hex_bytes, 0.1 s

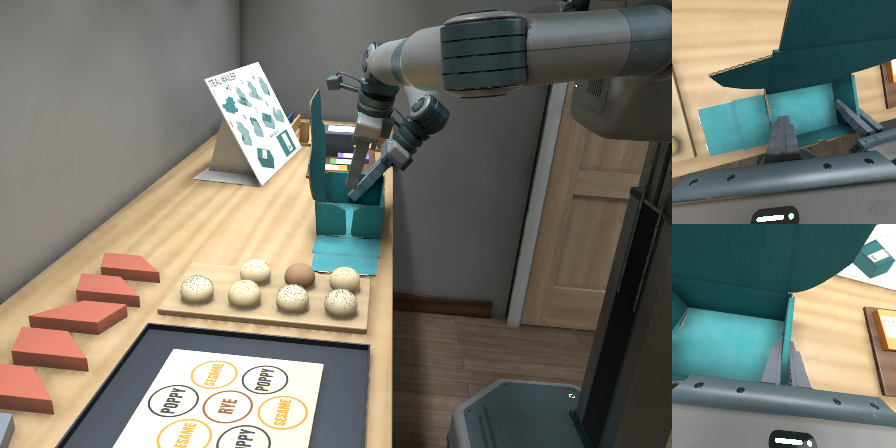R 70 457 1337, -61 79 5, 7 -1 100, 9. L 53 366 1144, -17 95 26, 13 -24 96, 0. Base. Camera 489, 2 37 93, 100 -5 0

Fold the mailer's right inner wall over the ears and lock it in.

7D7801831800800800FFF7E56CC7EE88E7BC808FFF800800800
